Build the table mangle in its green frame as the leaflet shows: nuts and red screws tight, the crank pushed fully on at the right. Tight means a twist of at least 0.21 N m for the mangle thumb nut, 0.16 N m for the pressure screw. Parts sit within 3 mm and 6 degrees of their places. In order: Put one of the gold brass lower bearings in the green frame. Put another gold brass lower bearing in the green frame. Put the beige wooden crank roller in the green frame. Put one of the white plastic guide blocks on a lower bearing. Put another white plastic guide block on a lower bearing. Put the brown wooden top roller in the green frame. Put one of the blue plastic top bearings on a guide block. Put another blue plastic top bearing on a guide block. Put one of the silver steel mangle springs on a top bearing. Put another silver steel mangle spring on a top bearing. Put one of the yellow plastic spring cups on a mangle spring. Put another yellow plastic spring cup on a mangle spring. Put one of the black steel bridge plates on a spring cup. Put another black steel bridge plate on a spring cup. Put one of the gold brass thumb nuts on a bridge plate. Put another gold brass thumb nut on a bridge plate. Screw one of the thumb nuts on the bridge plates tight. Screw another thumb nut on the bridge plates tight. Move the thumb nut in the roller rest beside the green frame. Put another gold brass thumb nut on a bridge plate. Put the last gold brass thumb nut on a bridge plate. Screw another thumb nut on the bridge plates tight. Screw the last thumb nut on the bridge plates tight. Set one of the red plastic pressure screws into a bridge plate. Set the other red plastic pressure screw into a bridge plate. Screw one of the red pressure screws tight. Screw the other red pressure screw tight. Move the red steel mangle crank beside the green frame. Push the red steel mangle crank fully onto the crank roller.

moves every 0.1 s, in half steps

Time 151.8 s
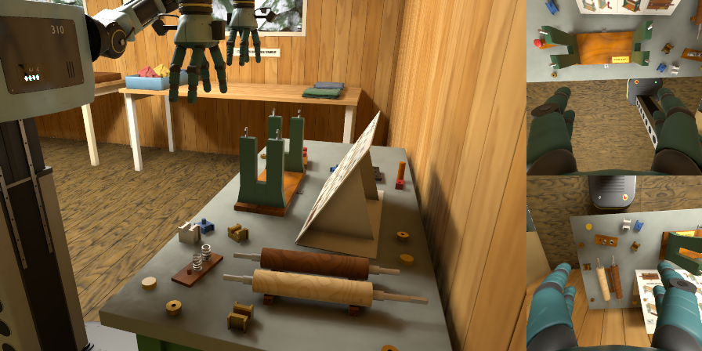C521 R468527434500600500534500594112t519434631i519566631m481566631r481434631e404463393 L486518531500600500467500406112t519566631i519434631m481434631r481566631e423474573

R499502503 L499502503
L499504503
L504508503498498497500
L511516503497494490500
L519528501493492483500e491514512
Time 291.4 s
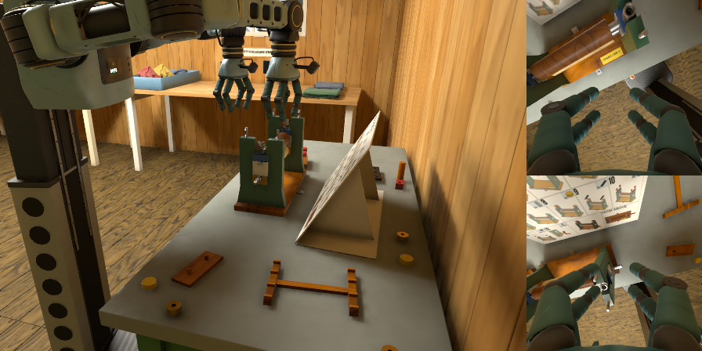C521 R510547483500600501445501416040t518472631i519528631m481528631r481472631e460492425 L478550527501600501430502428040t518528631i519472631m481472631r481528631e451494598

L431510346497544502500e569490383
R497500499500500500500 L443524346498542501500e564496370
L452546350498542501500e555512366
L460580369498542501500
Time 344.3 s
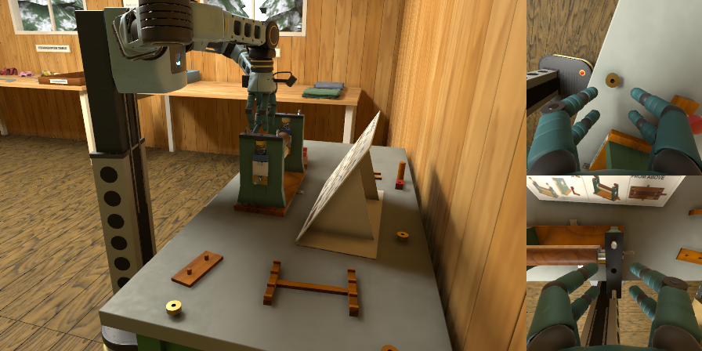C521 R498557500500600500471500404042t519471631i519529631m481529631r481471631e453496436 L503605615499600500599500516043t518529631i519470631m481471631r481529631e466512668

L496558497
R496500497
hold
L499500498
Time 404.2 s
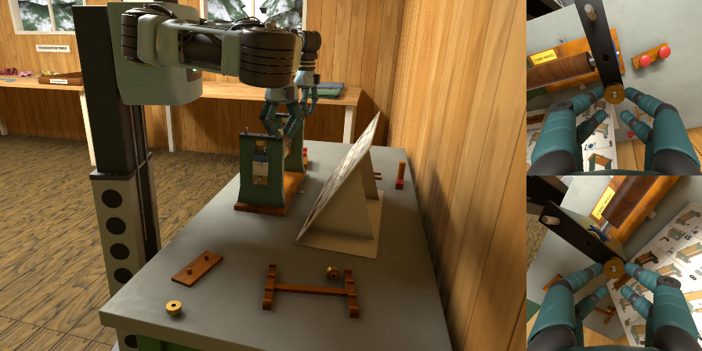C521 R511561492500600500592500538026t519479631i519521631m481516631r481483630e498511416 L534561566500600500555500584025t518521631i519479631m481482631r481516631e484499623

R494500497500516500500t500522491i500469485m500472485r500528485 L495502496500516500500t500497499i500504499m500501500r500499500
R488500495500550500500t500531484i500457472m500461473r500539473 L492500491500550500500t500485495i500521492m500517493r500484493
R482500496500590500500m500470478r500530478 L487500489500588500500t500474489i500536481m500531482r500469482
R478500498500622500500t500529485i500457472 L483500487499618498500t500468483i500544470m500539472r500462472e498496501
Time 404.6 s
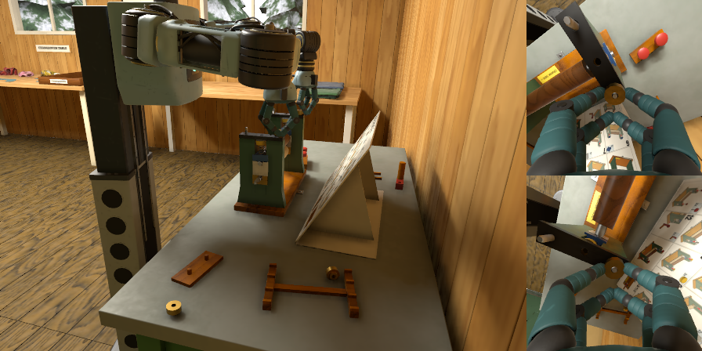C521 R509561492500600500600500506020t518483630i519518630m481505626r481495626e498511416 L533562565499600500579500562021t519519631i519482631m481494627r481505626e484500623

R477500499500634500500i500458472m500473480r500527480 L479500487499630498500t500470484i500542472m500527479r500473479
R477500504500638500500 L476500490500634500500t500472486i500541474m500526482r500475482
R479500507500638500500e507502512 L475500493500636500500t500473487i500539476m500524484r500476484
R482500513502638499500t500527486i500459473m500473481r500527481 L475500496500636500500
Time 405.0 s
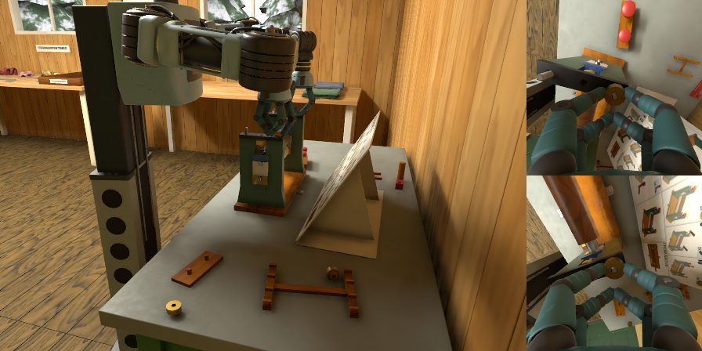C521 R506561493500600499580500440019t518483630i519518630m481505626r481495626e498513416 L530562564500600500600500498020t519519630i519483631m481494627r481504626e483499624

R483500514502638499500 L475500500500636500500i500538477m500523485r500477485
R488500516502640499500 L477500504500634500500t499474488
R492500518500640500500 L479500507500634500500i500537478r500478485
R496500518500638500500 L481500511500634500500
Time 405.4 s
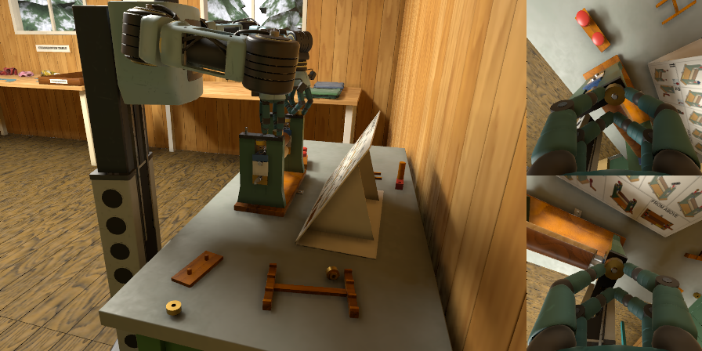C521 R504561497500600500501500400019t518483630i519518630m481505626r481495626e499514419 L527562566500600500562500421020t519519630i519482631m481494627r481504626e481500625

R501500518500638500500t501526487i500460475m500474482r500526482 L483500514500636500500t499475489m500522486r500478486e483500510
R504500516502638499500 L487500514498636501500i500536479r500479486e480498514
R509500516502638499500 L491500517498636501500e484500509
R511500512501638497500 L494500517498634501500m500521486e484502509
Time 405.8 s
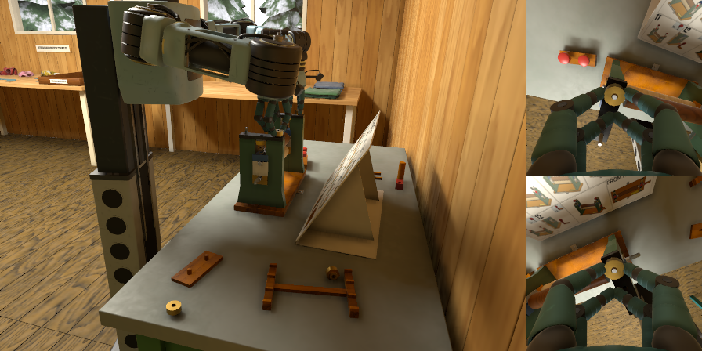C521 R506562500499600500429500430019t519483630i519518630m481505626r481495626e501515423 L527562569500600500487500401020t519518630i519482631m481494627r481504626e478500627

R515500510500638500500i500461475m500475482r500525482 L498500517500634500500e490504506
R516500505500638500500t500525488i500461476r500525483 L502500515500634500500e493504504
R517500502500632500500 L505500513500628500500e497500502
R511500499499594498500m500476483 L501500511500592500500
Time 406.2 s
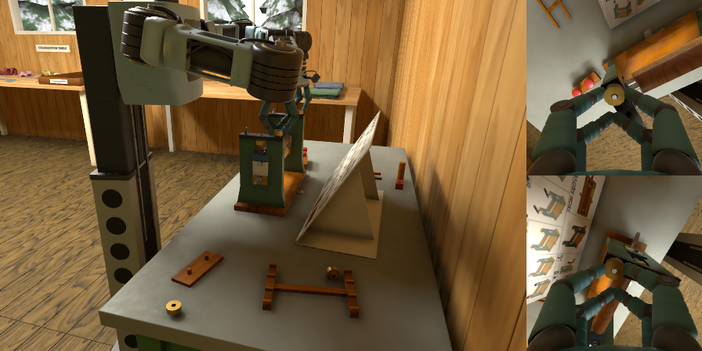C521 R509562501499600500400499493019t519483630i519518630m481505626r481495626e501517425 L528562571500600500428500431020t519518630i519482631m481494627r481504626e477500628

L498500505500550500500t500477489i501536479m500520487r500480487
R499500498
hold
hold
Rt500519492i500468483m500482489r500518489
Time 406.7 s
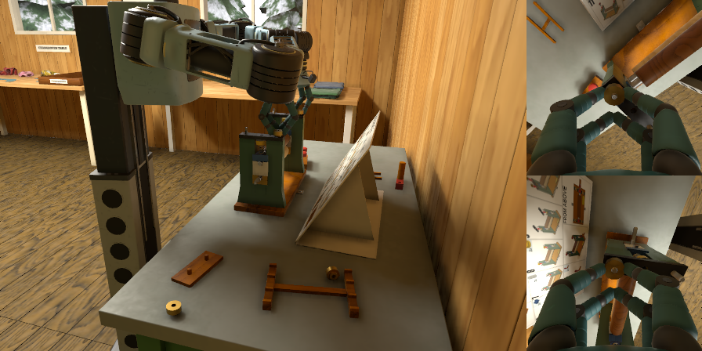C521 R510562501500600500401500514019t519483630i519518630m481505626r481495626e501518425 L528562572500600500414500449020t519518630i519482631m481494627r481504626e476500628

R499500498500514500500t500513496i500476490m500490495r500510495 L497500502501516502500
R503500496500538500500t500510497i500481492m500495497r500505497 L500500504501548502500
R506500494500560500500m500494497r500506497 L505500504500578500500
R508500493500572500500 L507500505500594500500
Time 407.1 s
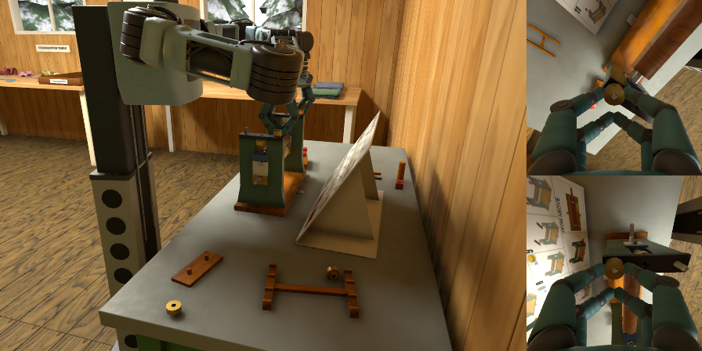C521 R510562501499600500407499536021t518482630i519519631m481506627r481494627e501518425 L530562572500600500403500475020t519518630i519482631m481494627r481504626e477500628

R506500494500562500500 L506500503500582500500t499477490i501536479
R503500496499540498500 L504500503500552500500i501536479
Rt500512496i500479491m500492496r500508496 Li501536479
Rt500515495i500475489m500489494r500511494 Lt499478490i502536479
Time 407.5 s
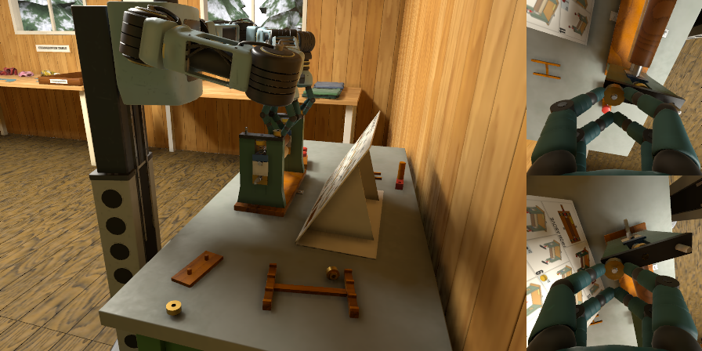C521 R511561500500600500417500556020t518482630i519519631m481506627r481494627e501519425 L531562572500600500400500505020t519518630i519482631m481494627r481504626e477501627

Rt501517494i500472487m500485492r500515492 Li502535480m500520488
Rt501519492i500469484m500482490r500518490 Lt499478491i502535480r500481488
Rt501521490i500466481m500480487r500520487 Li502535480
Rt501523489i500464479m500478485r500522485 Li502535480
Rt500522490m500479486r500521486 Li502535480m500519488
Lt499479491i502534481
Li502534481m500518489r500482489
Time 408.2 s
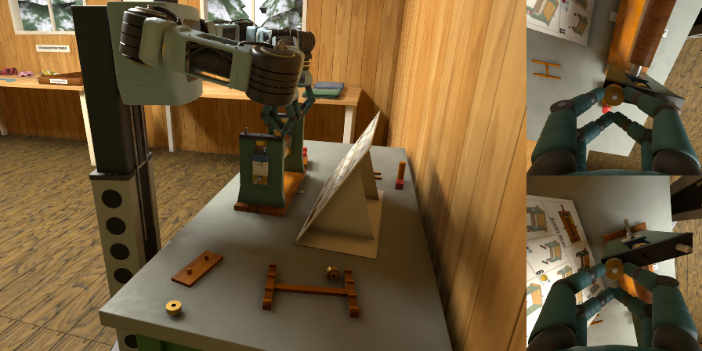C521 R511562500500600499417500556019t518483630i519518631m481505627r481495627e501519425 L531562572500600500400500505020t519518631i519482631m481494627r481504626e477501627

Li502534481
Ri499465480r500521487 Lt499480491i502533481
Li502533482r500483490
Li502533482
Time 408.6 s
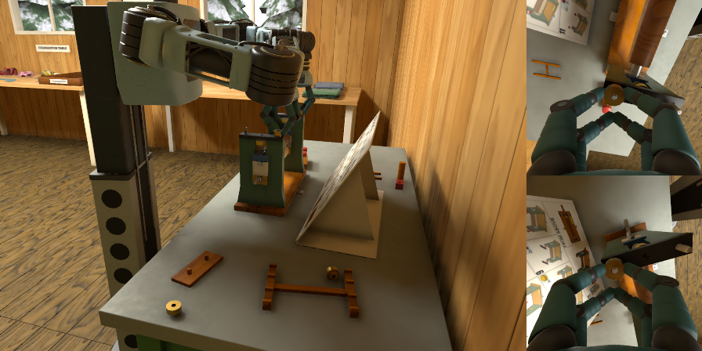C521 R511562500500600499417500556019t518483630i519518631m481505627r481495627e501519425 L531562572500600500400500505020t519518631i519482631m481494627r481504627e477501627

R498500501502504499500 L497500502501502502500i502533481
R499500498502524499500 L499500503501524502500i502533481r500482489
R503500496500546500500 L504500503500548500500i502533481
R503500494500562500500 L507500501500566500500i502533481
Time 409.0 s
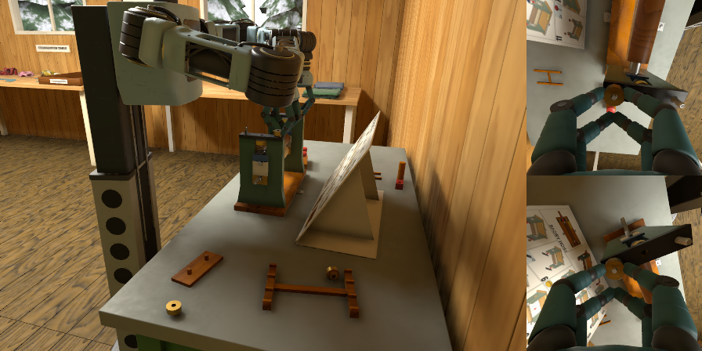C521 R512561500500600500424500564019t518483630i519518631m481505627r481495627e501519425 L531562572500600500401500517020t518518630i519482631m481494627r481504627e478501627

R505500493500564500500 L507500501500570500500i502533481e511494491
R502500495500548500500t501521490i499466480m500480487r500520487 L504500500500550500500i502534481
Ri499466480 L503498501500528500500i502534481
Ri499465480 Li502534481
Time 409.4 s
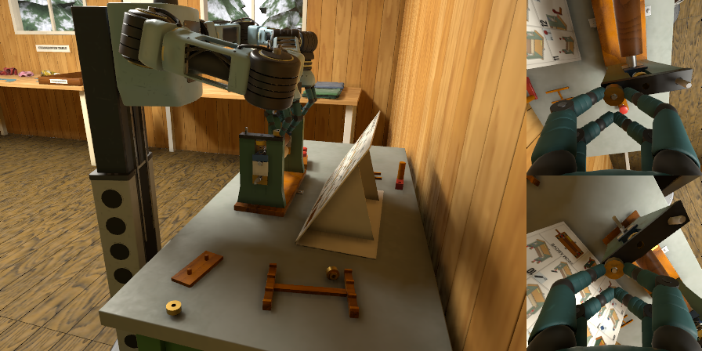C521 R513561499500600500445500584019t517482630i519518630m481505627r481495627e500520424 L532562572500600499412500547020t519518630i519482631m481494627r481504627e479500627

R497500499t502522490i498465480r500521487 Li502534481
Ri498465480m500479486r500521486 Lt500480492i502534481
Ri498465480 Li502534481
Ri498465479 L497500502502498499500t500490496i501518492m500509495r500491495
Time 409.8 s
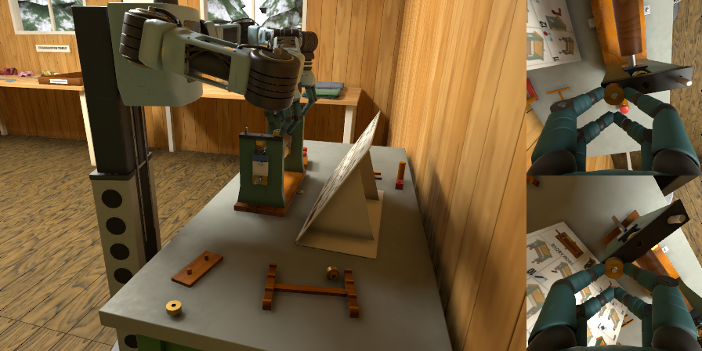C521 R513561499500600500445500584019t518482630i519518631m481505627r481495627e500520424 L533562572500600500412500548020t519518631i519482631m481494627r481504627e479500626

Ri498465479 L497500502502494499500t499500500i500499500m500499500r500499500
Ri498465479 L492500502500470500500t500502500i500498500m500498500r500502500
Ri498465479 L488500502500432500500t500504500i500496500m500496500r500504500
Ri498465479 L481500504500398500500t500507500i500495500m500490502r500512502
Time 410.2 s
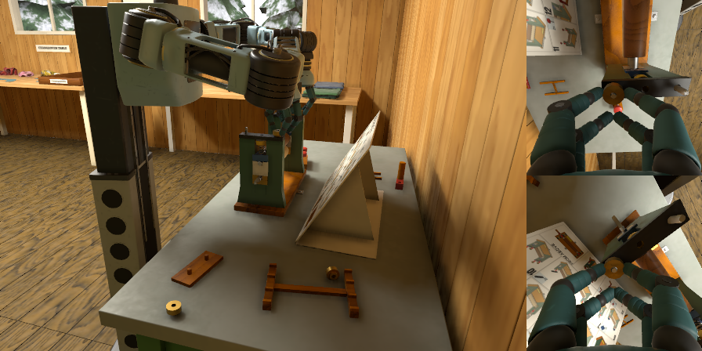C521 R513561499500600500445500584019t518482630i519518630m481505627r481495627e500520424 L532562573500600500404500527027t518521631i519478631m481491627r481507627e478500627

Ri498465479 L478500501500380500500t500507500i500495500m500488503r500514503
Ri498465479 L477500497500374500500t500503500m500488503r500514503
Ri498465479 L477500492500372500500i500500499m500491502r500510502e493498504
Ri498465479 L480500488501372502500t500498500e500496500
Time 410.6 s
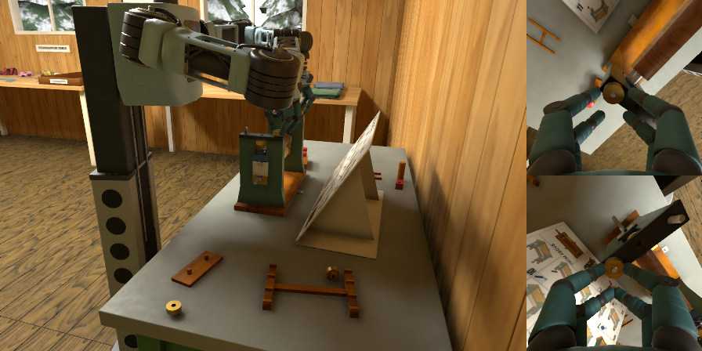C521 R513561499500600500445500584019t518482630i519518630m481505627r481495627e500520424 L529562572500600500407500464035t518526631i519474631m481479630r481521630e476501628

Ri498465479 L480500486501372502500i500501500r500504501e502496499
Ri498465479 L484502484500372500500m500498501e503500498
Ri498465479 L486500480502372499500e509502495
Ri498465479 L490500478502372499500e510496494
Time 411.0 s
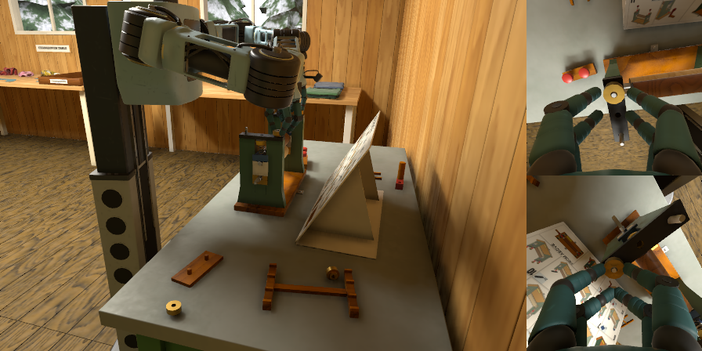C521 R513561499500600500445500584019t518482630i519518630m481505627r481495627e500520424 L526562570500600500465500406033t518524631i519475631m481476631r481524631e476500628

Ri498465479 L492500477500372500500
Ri498465479 L495500482500394500500
Ri497465479 L498500488500434500500
Ri497465479
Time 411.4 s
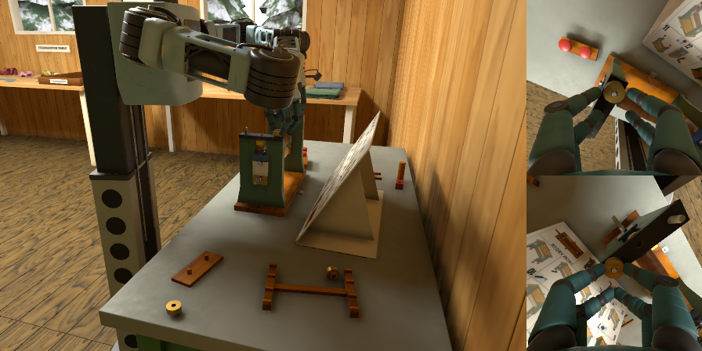C521 R513561499500600500445500584019t518482630i519518630m481505627r481495627e500520424 L526562567500600500520500402033t518524631i519475631m481476631r481524631e478500627

Ri497465479
Ri497465479
Ri497465479
Ri497465479 Lt500495501i500506500m500506500r500495501
Ri497465479 L497500499500502500500t500490500i500511500r500490500
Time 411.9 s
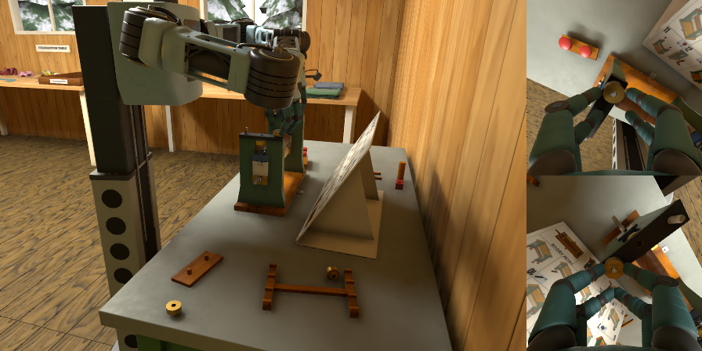C521 R513561499500600500445500584019t518482630i519518630m481505627r481495627e500520424 L526562567500600500521500402029t518522631i519477631m481478631r481523631e479500627

Ri497465479 L496500500500506500500t500493500i500505500
Ri497465479 L496500500500508500500t500494500m500506500r500494500
Ri497465479 L496500500500508500500t500498499i500504498m500502499r500499499
Ri497465479 L497502499500508500500t500487495i500520492m500517493r500485493
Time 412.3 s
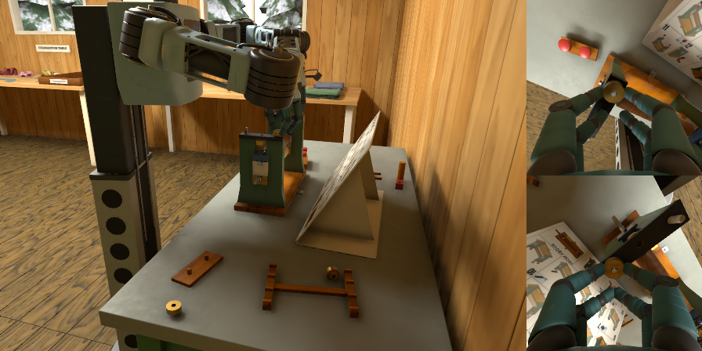C521 R513561499500600500445500584019t518482630i519518630m481505627r481495627e500520424 L526561567500600500517500401022t518519632i519480631m481483631r481515631e478500627

Ri497465479 L497502502500514500500t500478489i500534483m500529484r500471484
Ri497465479 L497500506500546500500t500475487i500537479m500531481r500469481
Ri497465479 L498500513500584500500t500476488i500536480m500521487r500479487
Ri497465479 L500500516499612498500t500478490i500534482m500519489r500482489
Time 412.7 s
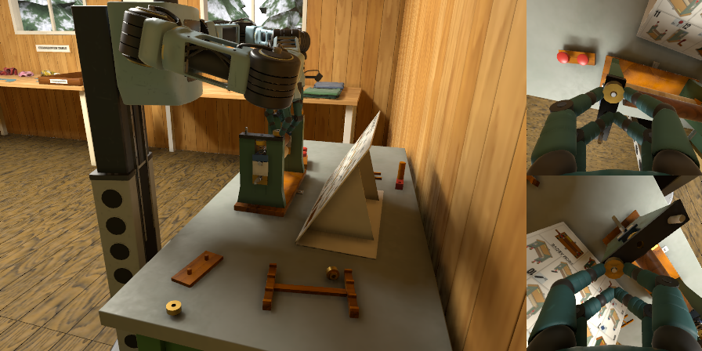C521 R513561499500600500445500584019t518482630i519518630m481505627r481495627e500520424 L526562569499600500487500401019t519517630i519481631m481494626r481504626e478500627

Ri497465479 L503500517499618498500i500533483m500518490r500483490
Ri497465479 L502500512499586498500
Ri497465479 Lt498479491i500532484m500517491
Ri497465479 L498500501500518500500r500484491
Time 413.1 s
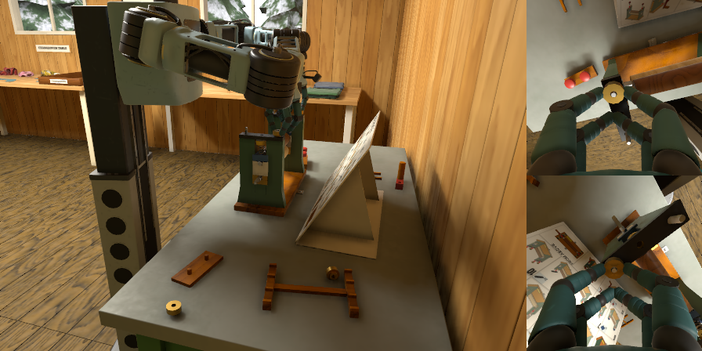C521 R513561499500600500445500584019t518482630i519518630m481505627r481495627e500520424 L526562571500600500446500416020t520517631i519481631m481494627r481505626e476501628

Ri497465479 Lt498480491i501532484m500516491
Ri497465479 Li501531484m500515491r500485491
Ri497465479 Lt498480492i501530486m500515492r500485492
Rt501512496i498481492m500489494r500511494 Lt499490496i501516494m500508496r500492496
Rt500501500i500501500m500499500r500499500 L496498497t500499500i500501500m500501500r500499500
R496498497t500498500i500502500m500502500r500498500 Lt500502500i500498500m500498500r500502500
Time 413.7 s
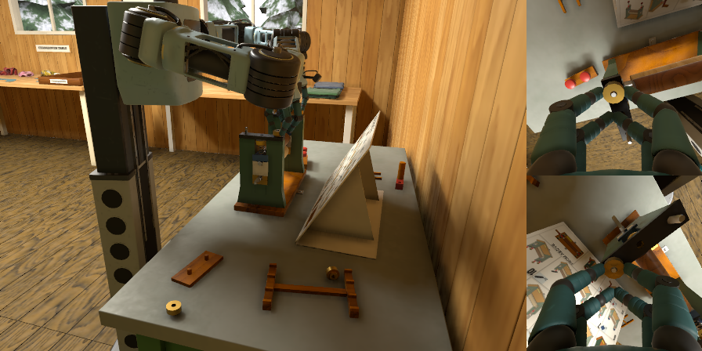C521 R513561499500600500445500584022t518481631i519519631m481506627r481493627e500520424 L526562571500600500444499417023t521519631i519480632m481493628r481506627e476501628

Rt500496500i500504500m500504500r500496500 L496496497t500504500i500496500m500496500r500504500
R496482497t500494500i500506500m500512502r500489502e506478503 L497482499t499506499i500494499m500490501r500511501
R498454497500502500500t501493500i500506500m500514503r500487503e512446500 L497456499t499506499m500488502r500513502
R503438480501504502500t501496500i500503500m500514503r500487503e508424489 L499434498502498499500t498503500i500498499m500488503r500513503
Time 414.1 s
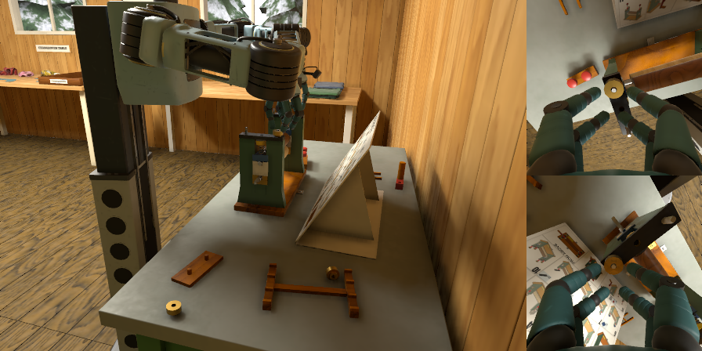C521 R512558499500600500446500584032t518475631i519524631m481514629r481485628e501517424 L526559571500600500443499418033t520524630i519475631m481486628r481514628e476500628

R506444450500508504500t501500500m500510502r500491502e492432461 L498424497i500501500m500491503r500509503
R514472412499512507500r500494501e470466434 L498434497t499499501m500494502r500506502
R523506374499516507500t500501500r500496501e445492407 L497460495500498500500
R527534352499520510500m500502501e429510398
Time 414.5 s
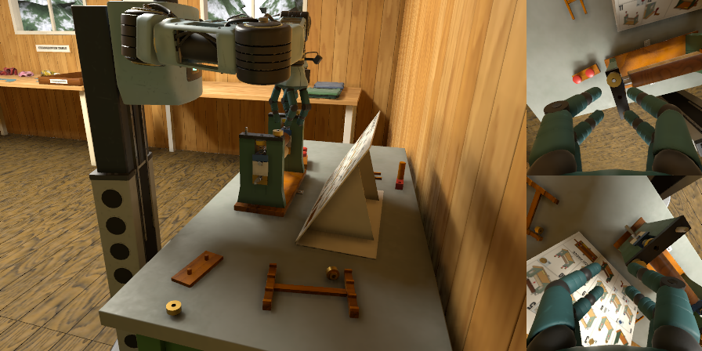C521 R515552487497600500451498587034t519475631i519525631m481524630r481477630e497509413 L526548571500600500444500417033t519524631i519475631m481477631r481523631e476497628

R529552344497524511500 L498496497e500494500
R528562342496524514500 Lr500501500
R529568344495526512500
R528574342495526512500
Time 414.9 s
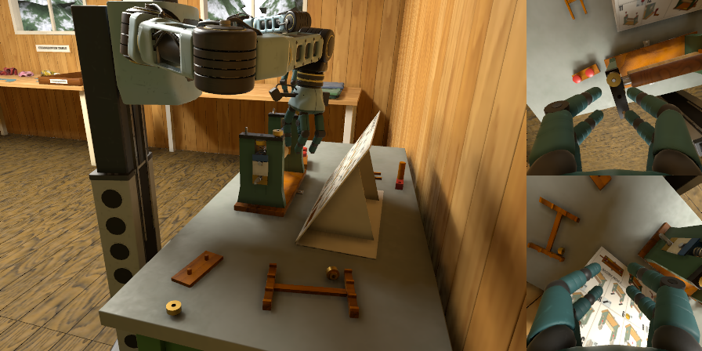C521 R521563458489599500466496594034t519475631i519525631m481525631r481475631e482511397 L526547571500600500445500417032t519524631i519476631m481477631r481524631e476497628

R529576344495526512500
R528582346493526513500
R527592352493526513500
R524606363492524511500
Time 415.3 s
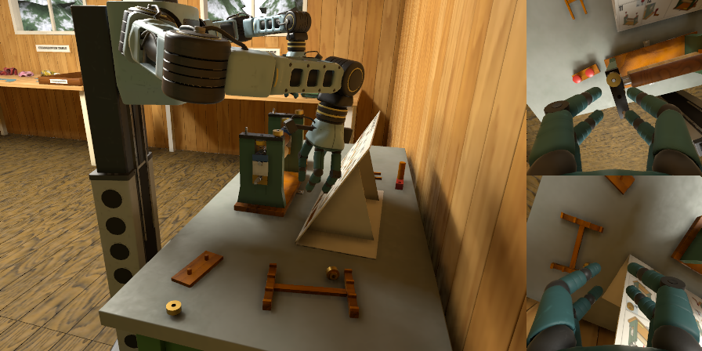C521 R525574436482598501479496598034t519475631i519525631m481525631r481475631e472513391 L526547571500600500445500417032t519524631i519476631m481477631r481524631e476497628

R522620375492522511500
R516632399492520509500
R512638427492518507500
R507628455493514504500
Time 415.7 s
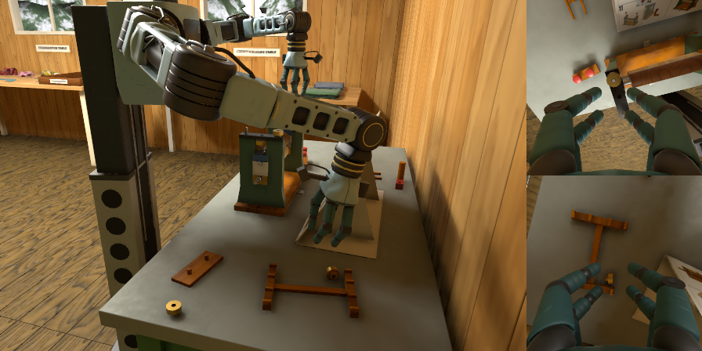C521 R529595418475597500492498600034t519475631i519525631m481525631r481475631e473519393 L526547571500600500445500417032t519524631i519476631m481477631r481524631e476497628

R502606478
R500574491
hold
R497518499499500498500
